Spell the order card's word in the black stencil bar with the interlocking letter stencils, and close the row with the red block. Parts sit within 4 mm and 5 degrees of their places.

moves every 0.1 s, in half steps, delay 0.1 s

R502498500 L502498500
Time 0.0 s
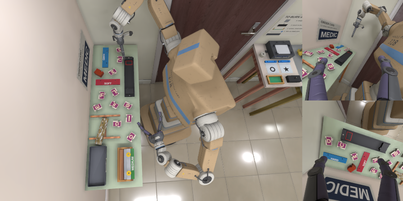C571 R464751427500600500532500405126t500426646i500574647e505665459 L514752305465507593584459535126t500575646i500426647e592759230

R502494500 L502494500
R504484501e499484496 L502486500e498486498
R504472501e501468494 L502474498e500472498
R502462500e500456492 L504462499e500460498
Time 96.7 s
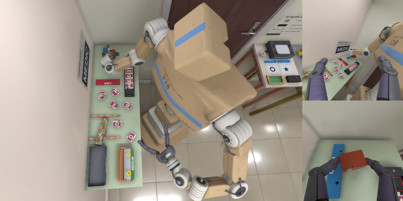C571 R440797448497569572600501503058t500463646i500537646e494732398 L514706277443507582573459554126t500575646i500426647e609712220

B522548447
B523549445
B522548446
B517540457
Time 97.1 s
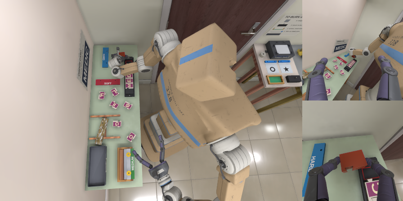C571 R458797443506569572599501490058t500463646i500537646e506732385 L509707264454507589580459544126t500575646i500426647e594712193

B513529468
B506513485
hold
hold
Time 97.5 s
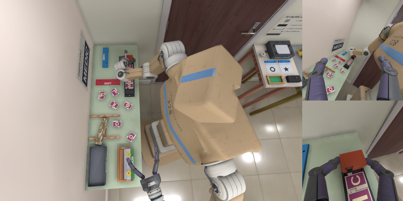C571 R474797437515569571598501478058t500463646i500537646e514732377 L503707253465507594584459534126t500575646i500426647e581712177

hold
hold
hold
hold
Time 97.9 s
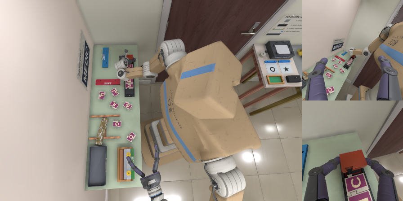C571 R474797439515569571598501478058t500463646i500537646e514732377 L503707255465507593584459535126t500575646i500426647e582712177

hold
hold
R502500500
R501502496
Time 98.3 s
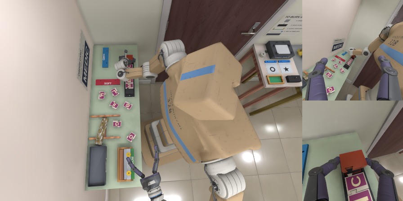C571 R474797438515569571598501478058t500463646i500537646e514732377 L503707254465507593584459535126t500575646i500426647e582712177

R499504494
R500506492
R500506492
R501506494
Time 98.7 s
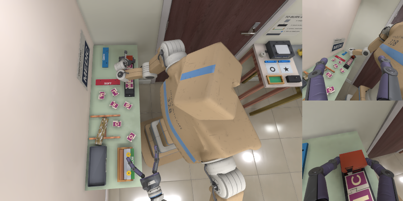C571 R473798437515569571598501478058t500463646i500537646e513732376 L503707254465507593584459535126t500575646i500426647e582712177

R501508496
R501510496
R500508498
R502508498
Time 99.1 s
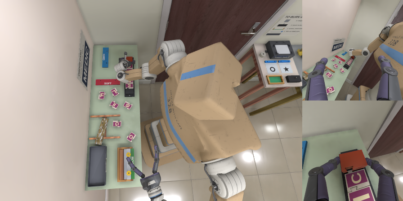C571 R473801436515569571598501478058t500463646i500537646e512732375 L503707254465507593584459535126t500575646i500426647e582712177

R502508498
R502506500
R502506500
R502506500
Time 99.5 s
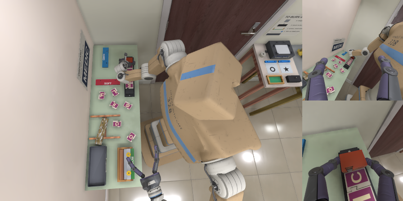C571 R473803436515569571598501478058t500463646i500537646e511732374 L503707254465507593584459535126t500575646i500426647e582712177

R502506500
R502506500
R502508500
R502508500
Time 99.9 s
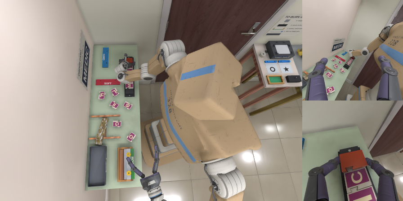C571 R473805436515569571598501478058t500463646i500537646e510732374 L503707254465507593584459535126t500575646i500426647e582712177

R502506500
hold
hold
Ri500480497
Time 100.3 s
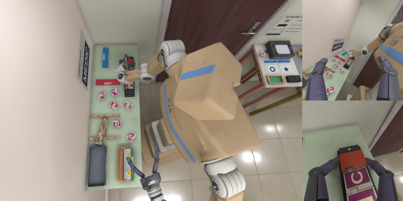C571 R473807436515569571598501478058t500463646i500537646e509732374 L503707254465507593584459535126t500575646i500426647e582712177

Rt500507499i500490499
Rt500499500i500500501
Rt500497500i500502500
Rt500496500i500504500
Rt500497500
hold
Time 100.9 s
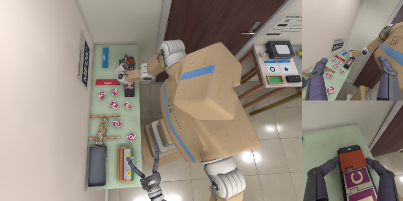C571 R473806436515569571598501478065t500459646i500541647e509732374 L503707254465507593584459535126t500575646i500426647e582712177

hold
Rt500499500
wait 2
R502490500
R502478500
R502462498
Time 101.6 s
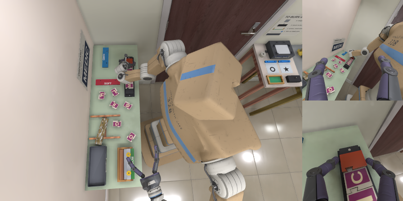C571 R473805436515569571598501478068t500457646i500542647e510732374 L503707254465507593584459535126t500575646i500426647e582712177

R504450499
R505450495
R504458491
R494462488499500504500e487502456
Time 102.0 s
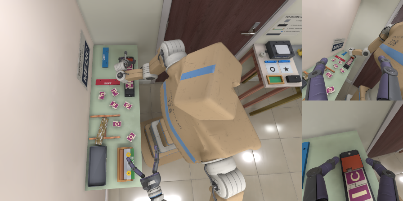C571 R474796435514569571598502479068t500457646i500542647e513733375 L503707254465507593584459535126t500575646i500426647e582712177

R506466491500500500500e481500422
R521468490503502497500e488498438
R517460488e492498453
R513452487e488494446
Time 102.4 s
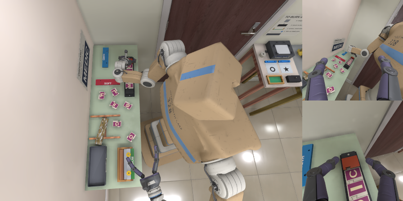C571 R474790433514569571598502478068t500457646i500542647e512733364 L503707254465507593584459535126t500575646i500426647e582712177

R515454487e485490447
R511464488e487490460
R506476491500500498500e488492473
R505486497e489494483
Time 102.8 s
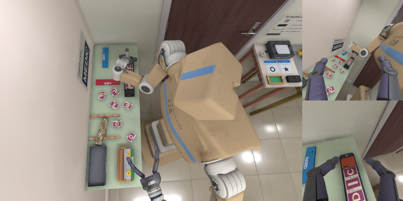C571 R477780429514569571598502478068t500457646i500542647e511732354 L503707254465507593584459534126t500575646i500426647e582712177

R504492501
hold
hold
hold
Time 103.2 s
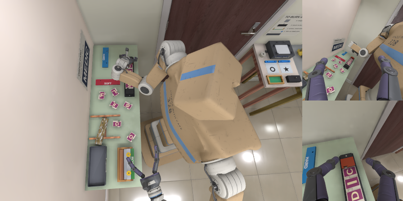C571 R477779429515569571598501478068t500457646i500542647e510731352 L503707254465507593584459535126t500575646i500426647e582712177

hold
hold
hold
hold
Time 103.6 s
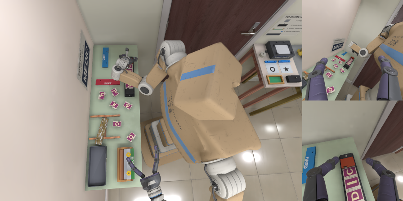C571 R477779429515569571598501478068t500457646i500542647e510731352 L503707254465507593584459535126t500575646i500426647e582712177

hold
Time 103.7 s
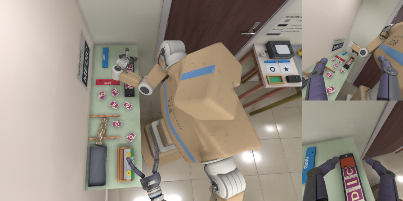C571 R477779429515569571598501478068t500457646i500542647e510731352 L503707254465507593584459535126t500575646i500426647e582712177

hold
hold
hold
hold
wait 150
done
